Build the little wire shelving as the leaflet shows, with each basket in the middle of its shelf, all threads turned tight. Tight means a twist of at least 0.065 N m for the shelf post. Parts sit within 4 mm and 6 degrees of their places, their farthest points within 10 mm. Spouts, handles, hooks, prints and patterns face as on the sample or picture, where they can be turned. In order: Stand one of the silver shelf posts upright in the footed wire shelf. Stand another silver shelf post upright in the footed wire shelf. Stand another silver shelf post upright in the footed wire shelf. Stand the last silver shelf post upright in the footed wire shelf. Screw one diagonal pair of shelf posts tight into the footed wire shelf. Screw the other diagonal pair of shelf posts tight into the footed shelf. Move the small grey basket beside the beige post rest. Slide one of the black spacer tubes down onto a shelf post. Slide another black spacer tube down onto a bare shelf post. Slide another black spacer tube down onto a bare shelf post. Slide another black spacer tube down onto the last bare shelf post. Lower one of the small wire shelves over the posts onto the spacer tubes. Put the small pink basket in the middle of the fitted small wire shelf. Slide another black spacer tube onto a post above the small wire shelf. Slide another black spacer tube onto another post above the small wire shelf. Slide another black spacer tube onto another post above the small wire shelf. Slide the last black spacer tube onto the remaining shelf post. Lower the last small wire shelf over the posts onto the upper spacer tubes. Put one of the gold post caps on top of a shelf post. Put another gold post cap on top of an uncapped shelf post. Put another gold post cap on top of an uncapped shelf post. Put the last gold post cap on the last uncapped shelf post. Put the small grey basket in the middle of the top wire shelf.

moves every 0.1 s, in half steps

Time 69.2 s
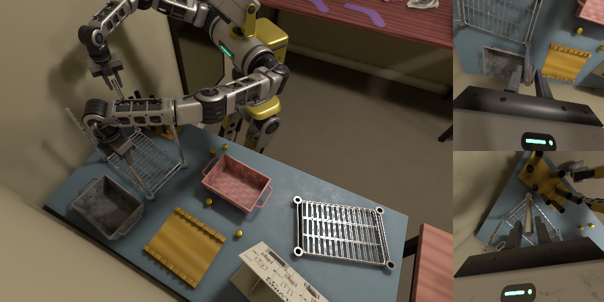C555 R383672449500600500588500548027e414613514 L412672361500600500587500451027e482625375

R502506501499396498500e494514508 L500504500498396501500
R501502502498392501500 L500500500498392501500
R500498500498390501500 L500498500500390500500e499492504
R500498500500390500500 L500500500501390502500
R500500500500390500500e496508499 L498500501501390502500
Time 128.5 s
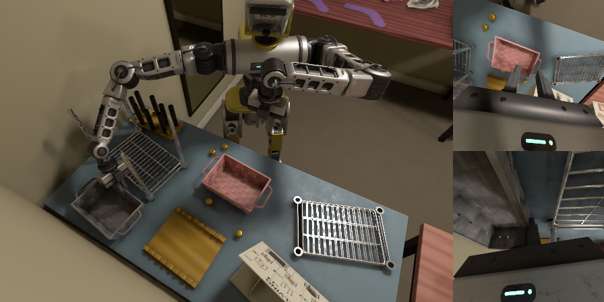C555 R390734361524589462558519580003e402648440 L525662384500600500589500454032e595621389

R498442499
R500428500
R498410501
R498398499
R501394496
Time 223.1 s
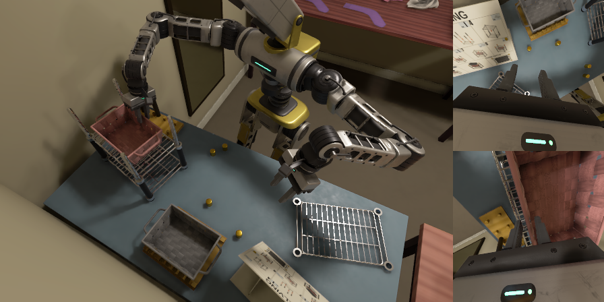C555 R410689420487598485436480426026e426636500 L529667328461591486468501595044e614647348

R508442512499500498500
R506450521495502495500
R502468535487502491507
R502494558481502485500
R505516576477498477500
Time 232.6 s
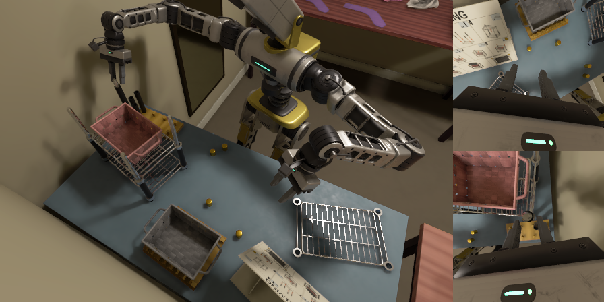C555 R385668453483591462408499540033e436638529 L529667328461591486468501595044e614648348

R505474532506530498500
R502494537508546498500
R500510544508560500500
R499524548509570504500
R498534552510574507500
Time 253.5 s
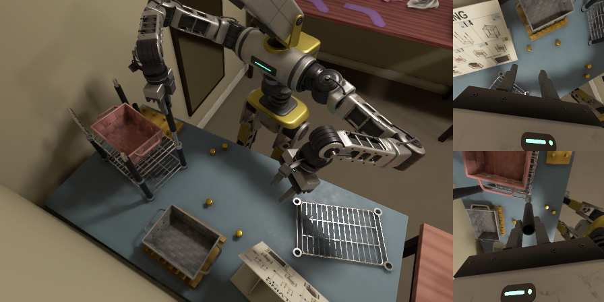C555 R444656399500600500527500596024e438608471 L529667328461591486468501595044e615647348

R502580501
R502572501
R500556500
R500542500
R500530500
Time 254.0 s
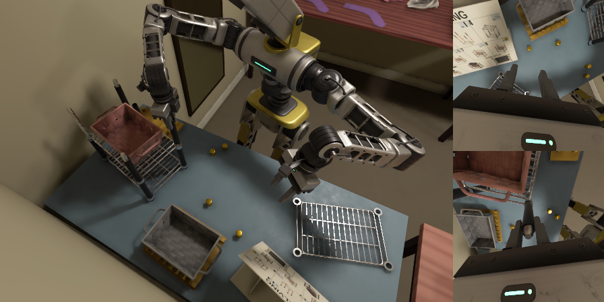C555 R444674399500600500527500596024e435616471 L529667328461591486468501595044e615647348

R502522499
R502512501
hold
hold
R500500500500500500500
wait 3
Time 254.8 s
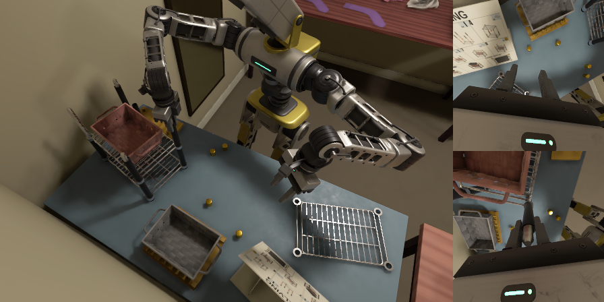C555 R444677399500600500527500596024e434617471 L529667328461591486468501595044e615647348

R500500500500500500510
hold
hold
hold
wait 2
R500484500
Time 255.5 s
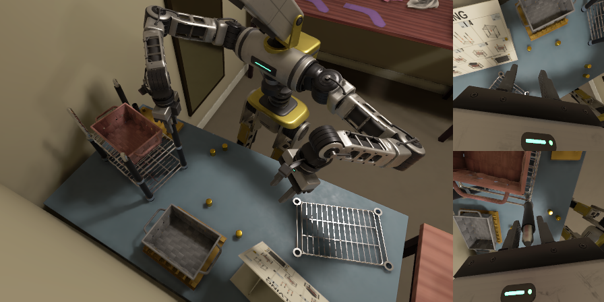C555 R444677399500600500527500596034e434617471 L529667328461591486468501595044e615647348

R500468500
R500450500
R497438503499498498500
R488440516496494495500
R476452532493488491500
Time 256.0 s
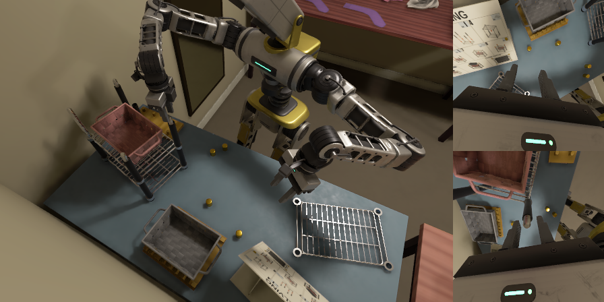C555 R442662402503600498524501597034e435613473 L529667328461591486468501595044e615647348

R463478552488482489500
R456508571485478490500e476524596
R455532582483478492500
R460544584484480496500
R462554584488484503500
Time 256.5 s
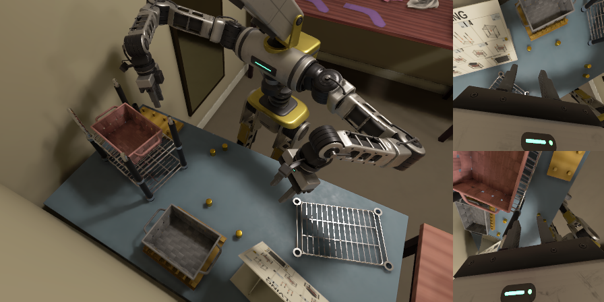C555 R431668422511598485505515599034e430622499 L529667328461591486468501595044e615647348

R463556583489486512500
R461558582493490521500
R455560582496494528500
R445558578500496535500
R436554574504500543500
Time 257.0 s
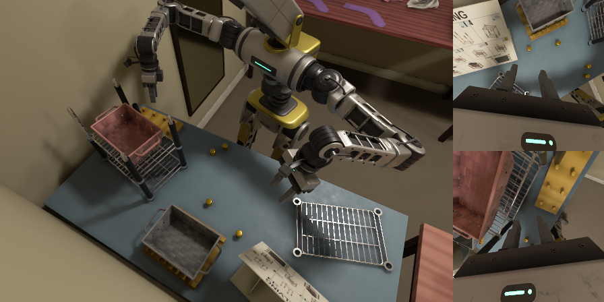C555 R417684444486597480493519598034e434635525 L529667328461591486468501595044e615647348

R422550568508504550500
R411546561509506554500
R403542555513508554500
R401538547515508554500
R410538534511508547500e498506492
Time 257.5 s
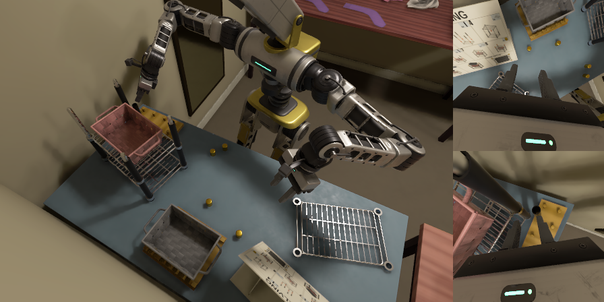C555 R393696460441580492492504600034e439642535 L529667328461591486468501595044e615647348

R426540523509508537500e489502484
R451536512507506523500e486504481
R476532505503504512500e491500484
R492516500e493502491
R498504499e499500498
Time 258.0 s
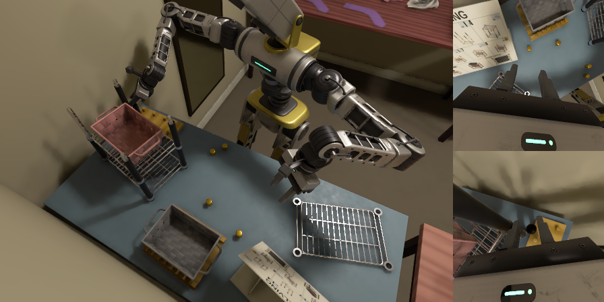C555 R384704462429571497496500600034e437643531 L529667328461591486468501595044e615647348

hold
hold
hold
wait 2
R500514500
R500530500
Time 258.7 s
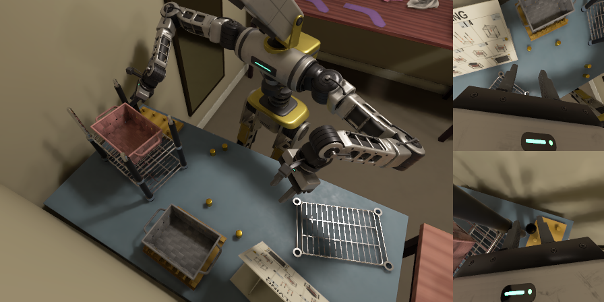C555 R384706462429571497496500600034e436643531 L529667328461591486468501595044e614648348

R499538502
R501538502
R502532499
R500524500
R500512500
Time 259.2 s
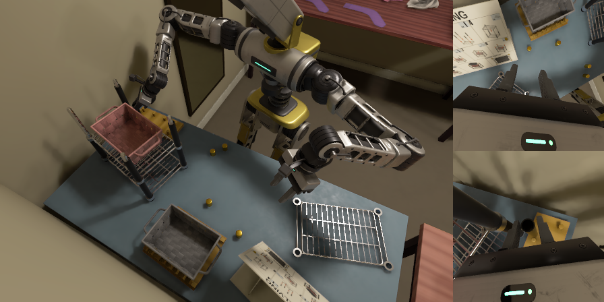C555 R383715462429571497496500600034e435644528 L529667328461591486468501595044e614648348

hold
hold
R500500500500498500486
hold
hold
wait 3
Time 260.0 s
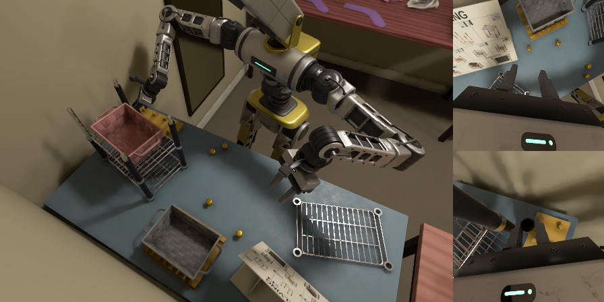C555 R384715462429571496495500600024e435645528 L529667328461591486468501595044e614648348

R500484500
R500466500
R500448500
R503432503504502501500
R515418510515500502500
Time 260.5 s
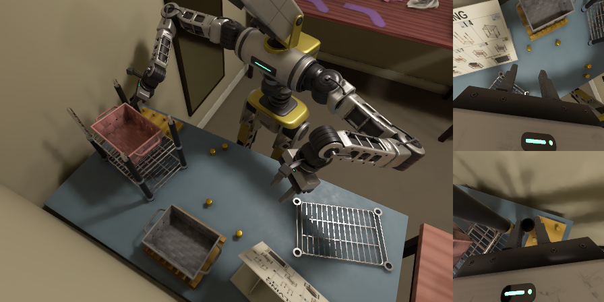C555 R384706462429571497495500600024e437643531 L529667328461591486468501595044e614648348

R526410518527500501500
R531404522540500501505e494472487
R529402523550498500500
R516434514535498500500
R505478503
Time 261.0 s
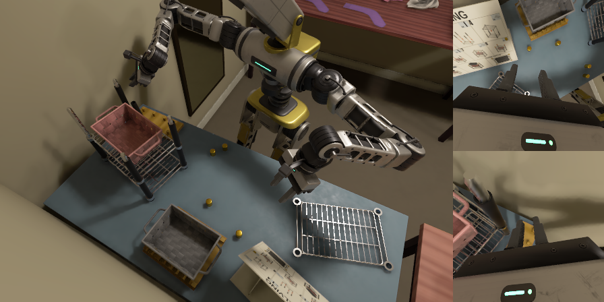C555 R391680467428567519494467594020e436637529 L529667328461591486468501595044e615647348

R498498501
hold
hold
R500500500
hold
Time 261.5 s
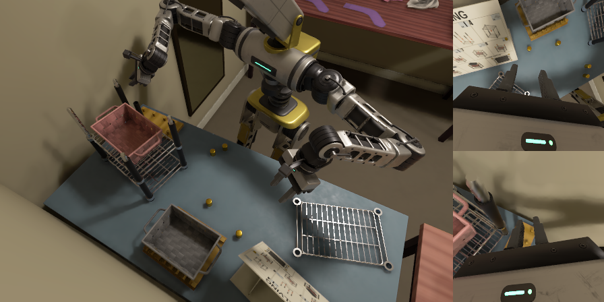C555 R391680467428567520494466594020e435637529 L529667328461591486468501595044e615647348

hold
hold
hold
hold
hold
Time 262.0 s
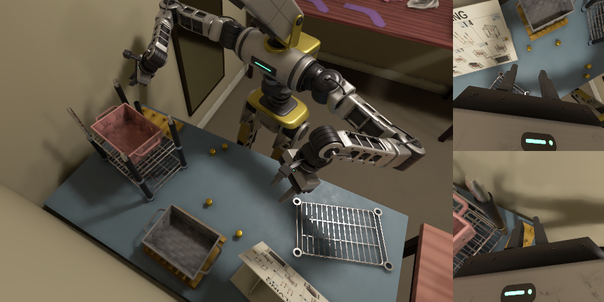C555 R391680468428567520494466594020e435637529 L529667328461591486468501595044e615647348

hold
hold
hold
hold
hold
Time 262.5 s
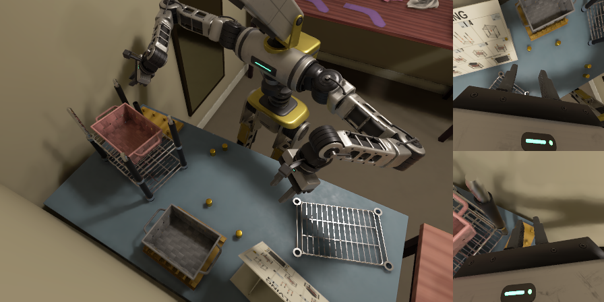C555 R391680468428567520494466594020e436637529 L529667328461591486468501595044e615647348

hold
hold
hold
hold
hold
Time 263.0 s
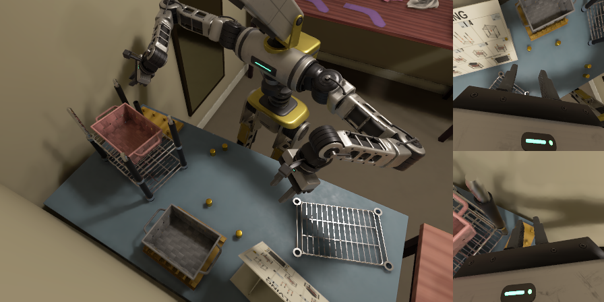C555 R391680468428567520494466594020e436637529 L529667328461591486468501595044e615647348

R496514499498500501500
R489532499494500500513
R481554499479502500500
R476568496465504500500
R476574496458504499500
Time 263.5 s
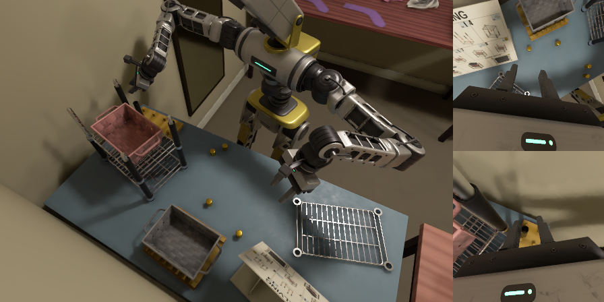C555 R387691467429569511496481598033e437641532 L529667328461591486468501595044e615647348

R480570495462502498500
R488554495477502498500
R495536497489500499500
R499518498
hold
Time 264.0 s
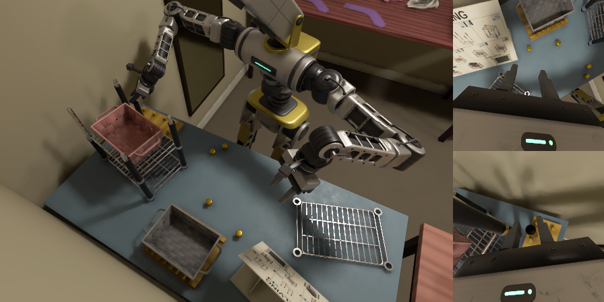C555 R384704466430571498497500600033e439644535 L529667328461591486468501595044e615647348

hold
hold
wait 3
R500516500
R500532500
R500540500
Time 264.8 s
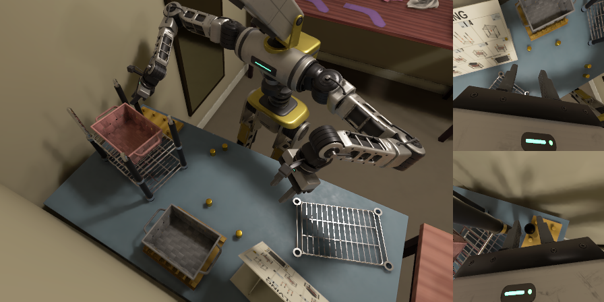C555 R384707466430571498497500600033e438644534 L529667328461591486468501595044e615647348

R500540500
R500534500
R500524500
R502514499
hold
